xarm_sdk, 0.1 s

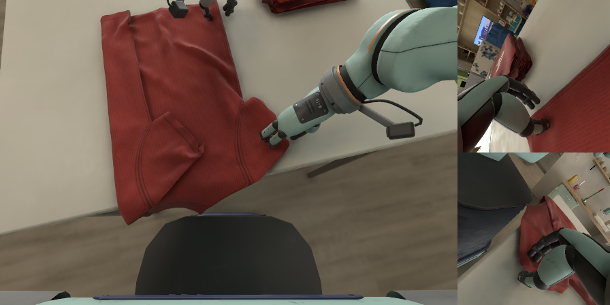R 364 -104 14, 0 1 -100, -27 96 1, 27, tips 13 19 104, 18 59 105, 4 59 104. L 664 21 16, 20 5 -98, -39 92 -3, 28, tips 13 -19 104, 18 -60 106, 4 -60 105. Base. Head 0 54. Camera 234 -1 376, 28 0 -96, 0 -100 0
right.set_servo_cartesian([363.7, -103.9, 14.2, 179.7, 0.1, -164.1])
right.set_gripper_position(284)
right.move_thumb(12.7, 19.5, 104.0)
right.move_index(17.7, 59.2, 105.0)
right.move_middle(3.6, 58.9, 104.4)
left.set_servo_cartesian([663.8, 21.4, 16.0, -178.0, 12.0, -156.6])
left.set_gripper_position(299)
left.move_thumb(12.6, -19.1, 104.2)
left.move_index(17.5, -59.8, 105.7)
left.move_middle(3.6, -60.3, 105.4)
base.move(0.0, 0.0, 0.0)
head.move(-0.1, 53.9)

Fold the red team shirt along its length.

right.set_servo_cartesian([363.8, -104.6, 13.7, 179.8, 0.1, -164.1])
right.set_gripper_position(297)
right.move_thumb(12.9, 19.2, 104.1)
right.move_index(17.7, 60.3, 106.1)
right.move_middle(3.6, 60.1, 106.2)
left.set_servo_cartesian([664.3, 21.9, 14.1, -178.0, 12.0, -156.5])
left.set_gripper_position(298)
left.move_thumb(12.7, -19.1, 104.3)
left.move_index(17.5, -60.0, 105.7)
left.move_middle(3.6, -60.2, 105.5)
